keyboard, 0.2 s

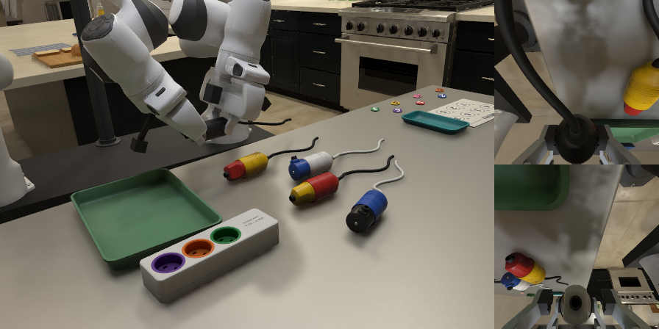R -140 319 879, 45 85 29, -54 0 84, 54. L -76 317 920, -32 93 -20, 54 0 -84, 40. Camera 400, -3 41 91, 100 6 0

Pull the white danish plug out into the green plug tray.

R> x38 L> x10
